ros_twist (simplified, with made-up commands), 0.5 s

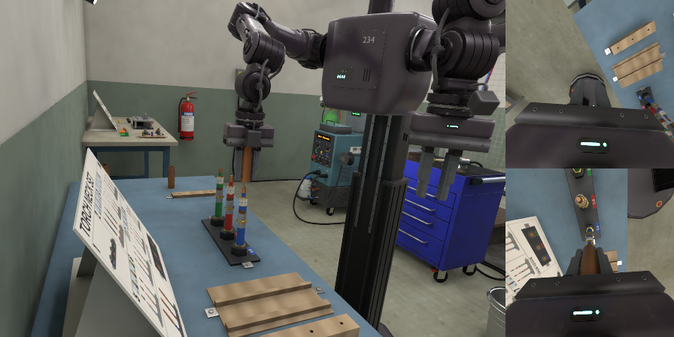R 520 8 215, 0 -1 -100, -93 37 0, 26. L 449 400 286, 0 0 -100, 63 -78 0, 20. Base. Camera 1002 612 434, -62 -74 -25, -78 62 8

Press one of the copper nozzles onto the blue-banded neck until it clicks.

right_twist: {linear: {x: 0.003, y: 0.002, z: -0.061}, angular: {x: 0.01, y: 0.01, z: 0.00}}
right_gripper: {position: 0.000}
left_twist: {linear: {x: -0.001, y: 0.000, z: 0.000}, angular: {x: 0.00, y: 0.00, z: 0.00}}
left_gripper: {position: 0.020}
cmd_vel: {linear: {x: 0.000, y: 0.000}, angular: {z: 0.000}}
